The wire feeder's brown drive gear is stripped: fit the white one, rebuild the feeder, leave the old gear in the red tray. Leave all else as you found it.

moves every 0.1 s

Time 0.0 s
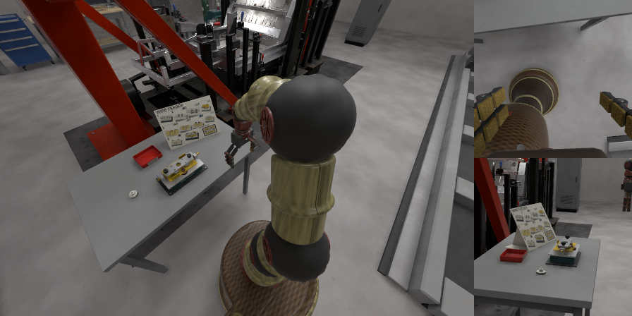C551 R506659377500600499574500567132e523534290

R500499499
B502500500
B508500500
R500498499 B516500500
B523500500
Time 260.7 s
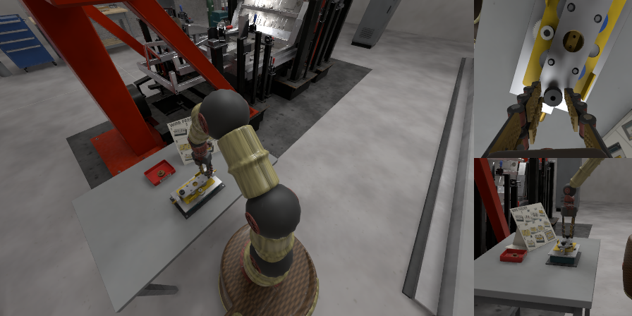C551 R456700382501600500407501537036e495555321

R501499499499441500500
R501498499499445500500
R501498499500465500500
R501498500500486501500
R501499499
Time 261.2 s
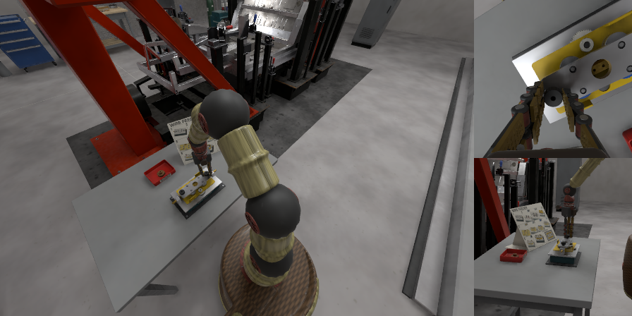C551 R456700382500600499407500464026e495555321

R501499500500500500500
hold
hold
R501499500500523500492
R501499500501547500500
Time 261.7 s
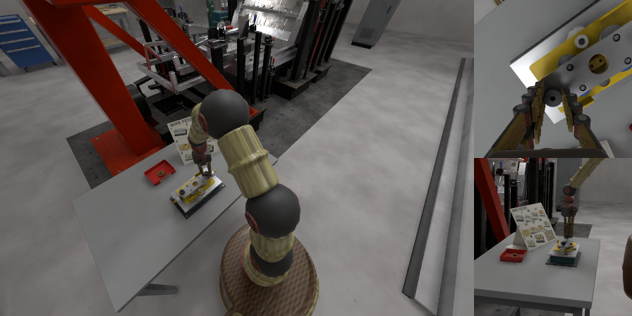C551 R456700382501600499401500485025e495555321

R501499500501558500500
R501499500500559500500
R501499500500559500500
R501499500500559499500
R501499500500558499500
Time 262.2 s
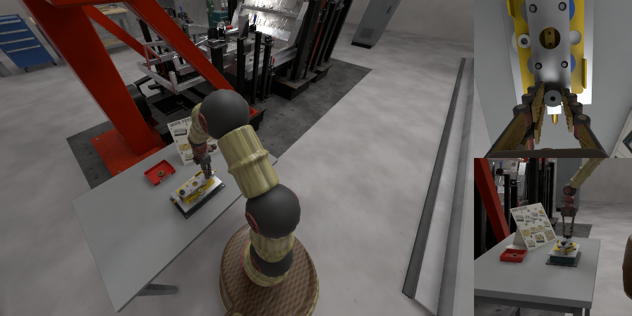C551 R455700382500600499437501578025e495555321

R501499500500558500500
R501499499500559499500
R501499499500559499500
R501499499500559500500
R501499499500559500500
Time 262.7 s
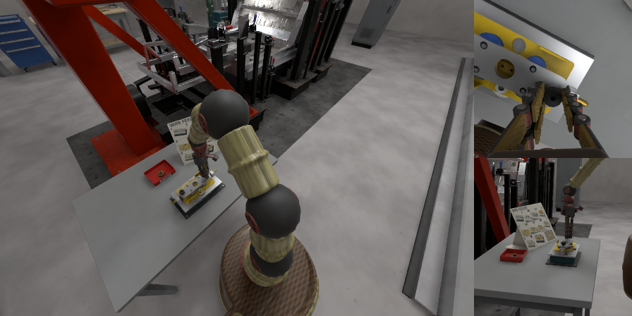C551 R455700382501600499536500593025e495555321

R501499499500559500500
R501499499500559500500
R501499499500559500500
R501499499500559500500
R501499499500558500500
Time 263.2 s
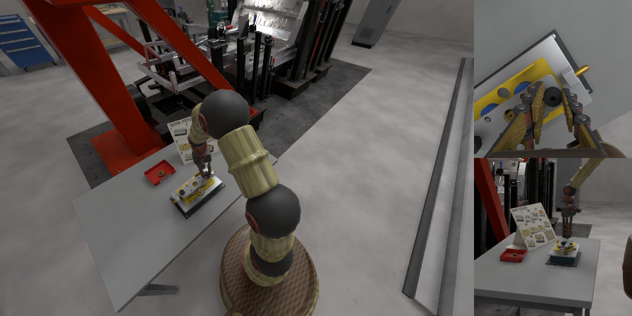C551 R456700382500600499597500525025e495555321

R501499499500558500500
R501499499500559499500
R501499499500559499500
R501499499500559499500
R501499499500559499500
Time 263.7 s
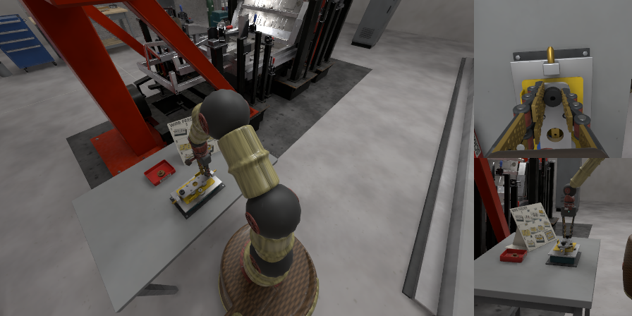C551 R456700382500600499563499422025e495555321

R501499500500559499500
R501499500500558499500
R501499500500558499500
R501499500500559499500
R501498500500559499500
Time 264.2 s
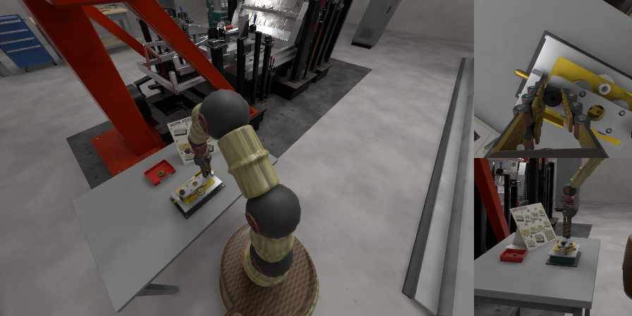C551 R456700382500600499474500403025e495555321

R501498500500555500515
R501498500500536500511
hold
hold
R501499499
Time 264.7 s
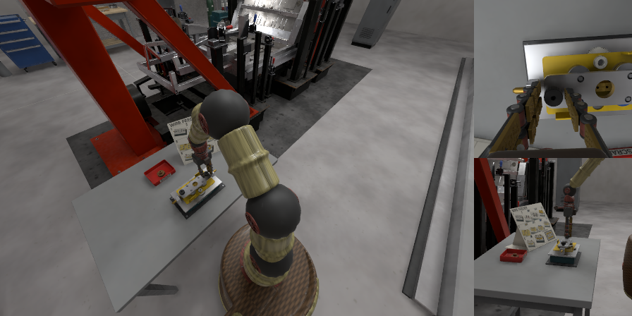C551 R456700382500600499429500430036e495555321

hold
R501499499500496500500
R501498499500477500500
R501498499500456500500
R500498499500444500500
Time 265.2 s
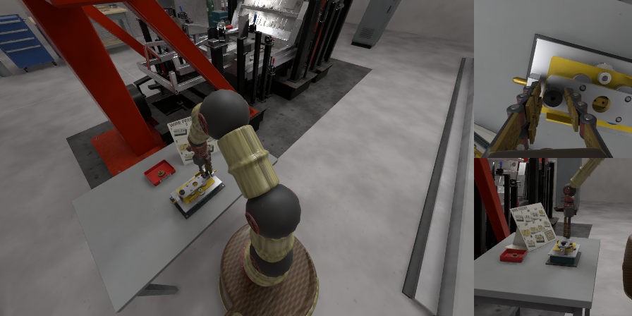C551 R456700382501600499463500407036e495555321

R500499500500441500500
R501499500500441500500
R501499500500441500500
R501498499499441501500
R501498499499442500500
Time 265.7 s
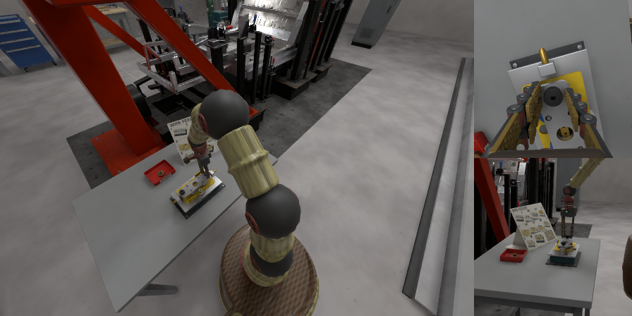C551 R455700382501600499554499416036e495555321

R502498499500442500500
R501499499500441500500
R501498500500441500500
R501498500499441500500
R501498500499442500500
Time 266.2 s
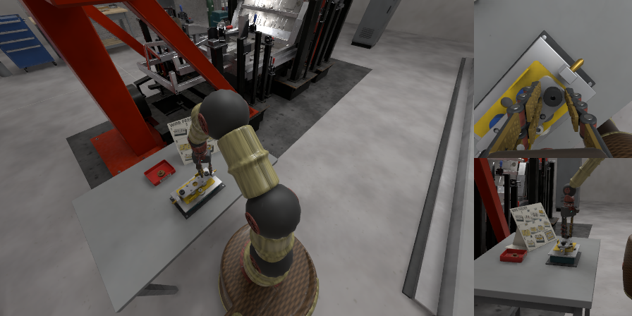C551 R456700382501600499599499515036e495555321

R501499499500442501500
R501499499500441501500
R501499499500441500500
R500498500500441500500
R500498500500442500500
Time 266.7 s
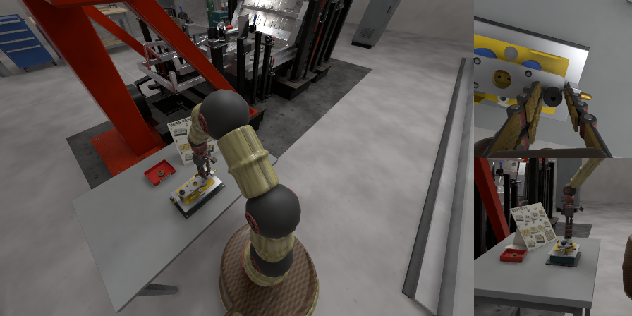C551 R455700382501600499536500593036e495555321

R501498499500442500500
R501499499500441500500
R501499499500441500500
R501499500500441500500
R501498499500441500500
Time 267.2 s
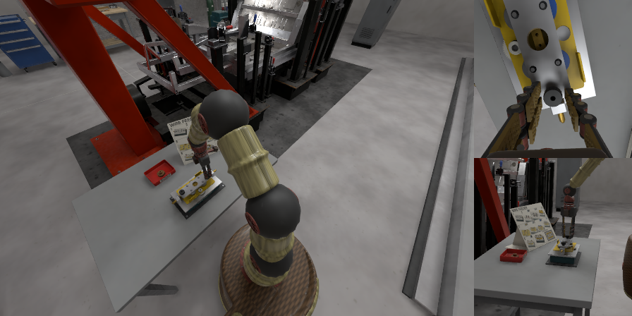C551 R456700382501600500437501578036e495555321

R501498499499442500500
R501498499499442500500
R501499500500441501482
R501499500500441501500
R501498499500445500500
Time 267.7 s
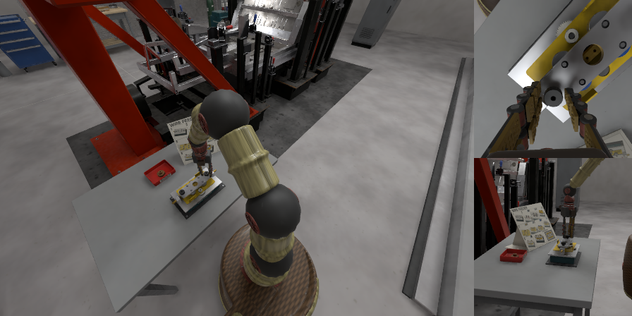C551 R456700382501600499401501485036e495555321

R500498499500465500500
R500498499500486500500
hold
hold
hold
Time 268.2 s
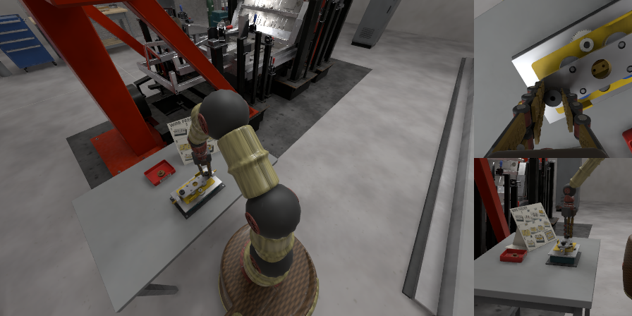C551 R455700382501600499407501464025e495555321

R501499500500500500492
hold
hold
R501499500500523500500
R501499500500547500500
R501499500500558500500
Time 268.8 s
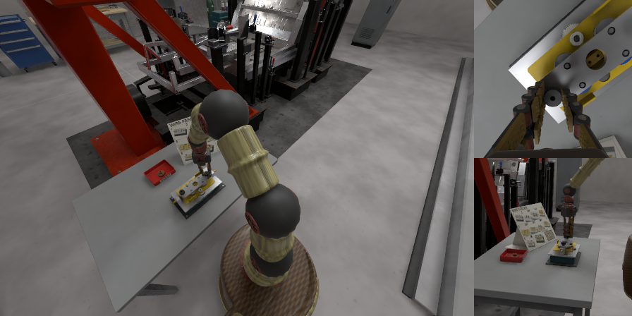C551 R455700382501600499401501485025e495555321

R501499500501559500500
R501499499501559500500
R501498499501559500500
R501499499500558500500
R501499499500558500500
